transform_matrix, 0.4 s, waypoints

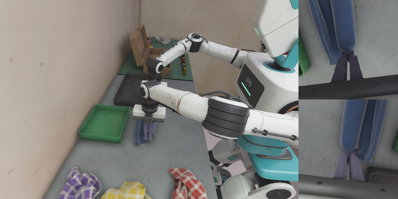R 530 -105 33, 0 0 -100, 100 1 0, 7. L 529 101 33, 0 0 -100, -100 -1 0, 7. Base. Camera 484 626 624, 7 -81 -58, -99 -12 4
right matrix: -0.014 1.000 -0.004 0.530 1.000 0.014 0.002 -0.105 0.002 -0.004 -1.000 0.033; gripper: 0.007
left matrix: 0.011 -1.000 -0.001 0.529 -1.000 -0.011 -0.002 0.101 0.002 0.001 -1.000 0.033; gripper: 0.007
base: 0.000 0.000 0.000

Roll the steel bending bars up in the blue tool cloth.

right matrix: -0.013 1.000 -0.004 0.528 1.000 0.013 0.002 -0.104 0.002 -0.004 -1.000 0.048; gripper: 0.006
left matrix: 0.011 -1.000 -0.001 0.527 -1.000 -0.011 -0.003 0.100 0.003 0.001 -1.000 0.048; gripper: 0.006
